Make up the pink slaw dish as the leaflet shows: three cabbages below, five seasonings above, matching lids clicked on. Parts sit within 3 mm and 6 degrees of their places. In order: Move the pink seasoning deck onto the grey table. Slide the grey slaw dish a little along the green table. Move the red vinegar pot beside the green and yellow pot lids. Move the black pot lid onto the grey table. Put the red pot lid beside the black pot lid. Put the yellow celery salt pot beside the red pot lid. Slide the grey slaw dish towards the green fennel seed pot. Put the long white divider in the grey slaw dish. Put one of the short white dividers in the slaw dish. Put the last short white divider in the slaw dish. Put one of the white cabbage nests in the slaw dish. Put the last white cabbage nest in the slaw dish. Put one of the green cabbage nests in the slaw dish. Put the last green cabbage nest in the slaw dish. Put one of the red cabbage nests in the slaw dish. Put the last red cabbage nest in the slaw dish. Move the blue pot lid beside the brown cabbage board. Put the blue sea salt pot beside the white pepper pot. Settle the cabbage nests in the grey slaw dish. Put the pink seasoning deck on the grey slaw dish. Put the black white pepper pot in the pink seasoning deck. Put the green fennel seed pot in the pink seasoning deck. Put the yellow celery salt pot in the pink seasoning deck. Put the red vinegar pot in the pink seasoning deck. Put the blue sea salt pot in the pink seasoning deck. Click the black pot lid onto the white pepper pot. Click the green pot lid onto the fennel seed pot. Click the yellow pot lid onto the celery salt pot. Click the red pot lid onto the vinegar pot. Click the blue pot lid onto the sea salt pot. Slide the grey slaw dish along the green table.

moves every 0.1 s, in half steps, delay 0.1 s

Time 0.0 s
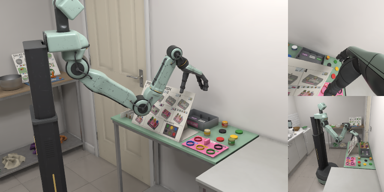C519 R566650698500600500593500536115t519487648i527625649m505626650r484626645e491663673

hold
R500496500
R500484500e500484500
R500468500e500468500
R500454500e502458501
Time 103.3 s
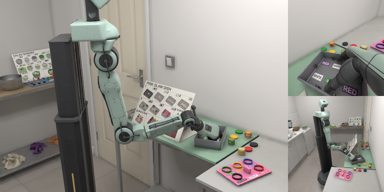C519 R590714675513574566595509472068t523499651i520619650m508552590r487549579e468688640

R501502464500486500500t496457480
R513502476500476500500
R516502486500472500500t495457480
R513502492500470500500t494456479
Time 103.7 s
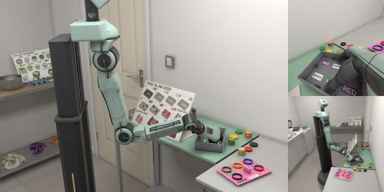C519 R589714668506574567598509482068t524498651i519619650m508552590r487549579e471688638

R505502491498470502500t494456479
R498502488500468502500i501538479
R490502487500468500500t493456479i501538479
R486502484500468500500i501538479
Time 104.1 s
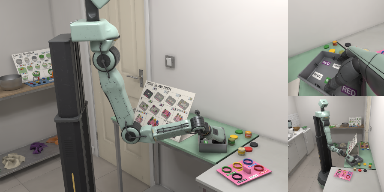C519 R590714666492574567600509502067t523499651i519619650m508552590r487549579e480686636

R486502484500468500500i502538479
R486502484500468500500
R485502488500468500500
R487502490500468500500i502538480
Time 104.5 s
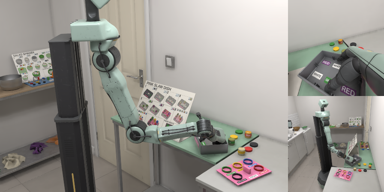C519 R586714662478574564597508523068t522499651i519620650m508552590r487549579e486683633

R489502492500468500500i503538480
R491502495500468500500
R491502495500468500500
R489502494500468500500t496457480
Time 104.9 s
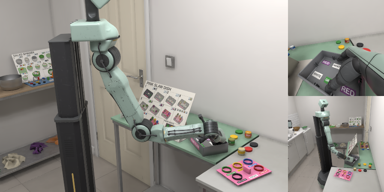C519 R583714660465574558590509543068t521499651i519619650m508552590r487549579e494680630

R486500496500468500500
R486500496500468500500
R486502496500470500500t496456480
R486502498500472500500
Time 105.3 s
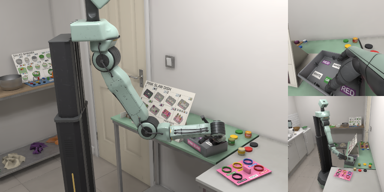C519 R580714659453574549578509562068t521500651i520620650m508552590r487549579e502676628

R488502498500476500500
R492502499500482498500t496455479
hold
hold
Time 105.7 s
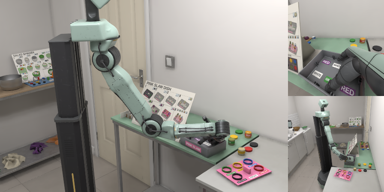C519 R577714658446574541568509573067t522500651i520621650m508552590r487549579e506673628

Ri503536480
hold
Rt495454478
hold
hold
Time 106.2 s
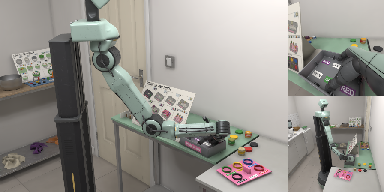C519 R577714658446574540568509573067t521500651i520621650m508552590r487549579e506673628

hold
hold
hold
Ri502537480
Rt496455479
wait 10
Rt497454478
hold
hold
hold
hold
hold
hold
hold
hold
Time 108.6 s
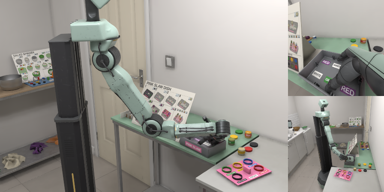C519 R577714658446574540567509573067t521500651i520620650m508552590r487549579e506673628

hold
Rt498454479
hold
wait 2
Rt498455479
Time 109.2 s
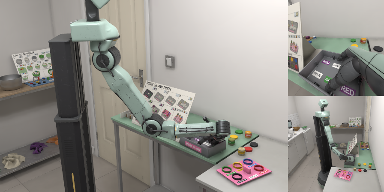C519 R577714658446574540567509574068t522500651i520621650m508552590r487549579e507673628

Rt498455479
Ri501537480
hold
hold
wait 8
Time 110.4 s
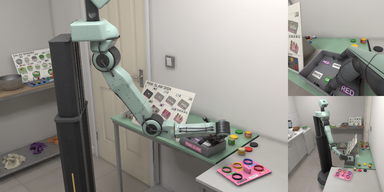C519 R577714658446574540567509574067t521500651i520620650m508552590r487549579e507673628

hold
hold
Rt498455480
Ri502537480
hold
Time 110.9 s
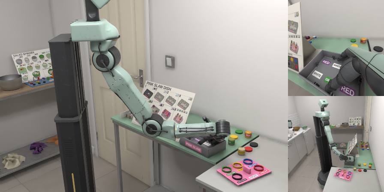C519 R577715658446574540567509574067t521500651i520620650m508552590r487549579e507673628

Rt498477493i500514495
Rt498492497i500498499
Rt498499498i500491500
Rt498503498i500488500
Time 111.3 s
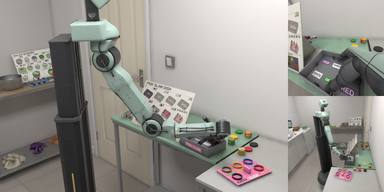C519 R577715658446574540567509574066t521499650i520617650m508552590r487549579e507673628

Rt498507499i499489500
Rt498509499i499494500
Rt500504500i500495500
R500498500t500499500i500499500
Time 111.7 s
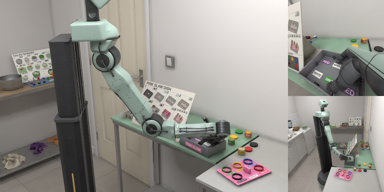C519 R577715658446574540567509574052t519507649i519605650m508552590r487549579e507673628

Rt500509500i501489500m500500498r500500499
Rt500502500i500499500m500501500r500500501
Rt500505500i500495500r500499500
Rt500498500i500504500r500500501
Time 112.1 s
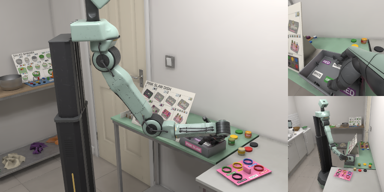C519 R577715658446574540567509574046t519511649i520600650m508553589r487549579e507673628

hold
Rt500498500
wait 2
R500496500
R498476500
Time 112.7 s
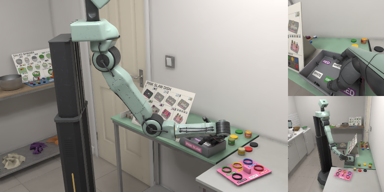C519 R577715658446574540567509574049t520510649i520602650m508553590r487549580e507673628

R496458501
R488456502495500489500
R473466502491500477500
R463474503490500470500
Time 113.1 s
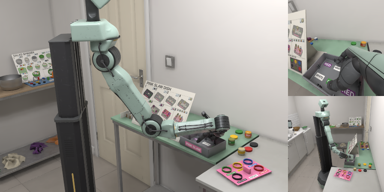C519 R576707658449577539567507574049t520510649i520602650m508553590r487549580e504674629

R457480502490496470500
R453484502488492470500
R452486500488492468500
R446484499490490468500
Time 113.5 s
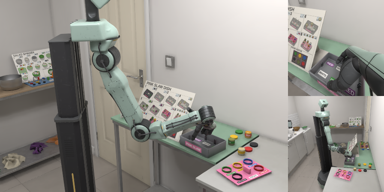C519 R568703658468590530566498575049t520510649i520602650m508553590r487549580e490682632

R436482495490488470500
R420484493490490472500
R404488491491492475500
R394490490491494477500
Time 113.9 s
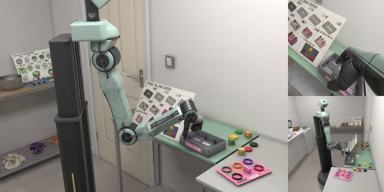C519 R554699657490597520559490580049t520510649i520602650m508553590r487549580e472687635

R395492488491494479500
R413494490492494483500
R438496494495496489500
R466500497499498496500
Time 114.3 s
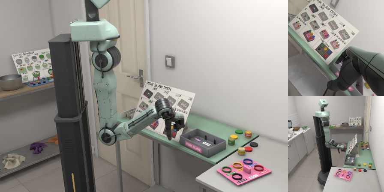C519 R533697654507599513553485583049t520510649i520602650m508553590r487549580e447689642

R488502498
hold
hold
hold
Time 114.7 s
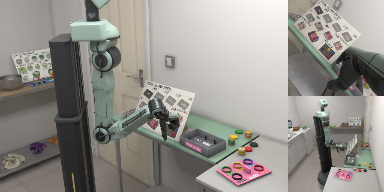C519 R528697654510599512552484584049t520510649i520602650m508553590r487549580e442689644

hold
Rt500499500i500503500m500499502
Rt500493501i503509501m499502518
Rt500485501i506515501m498519543
Rt501485500i509518499m499557554
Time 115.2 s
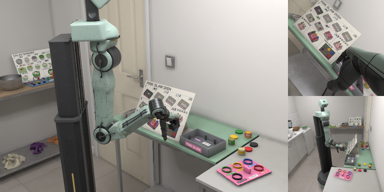C519 R528697654509599512552485584052t519508649i520606650m508552595r487549580e442689644

Rt500485498i507510499m501567539
Ri505507498m502544515
Rm501522501
Rm501510499
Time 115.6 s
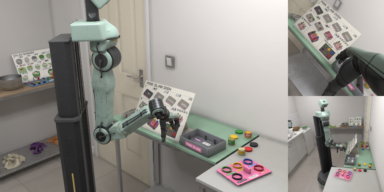C519 R528697654509599512552485584112t520489648i530623650m508616650r487549580e442689644

hold
Rm500503500
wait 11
R500498500
R500488500e500488500
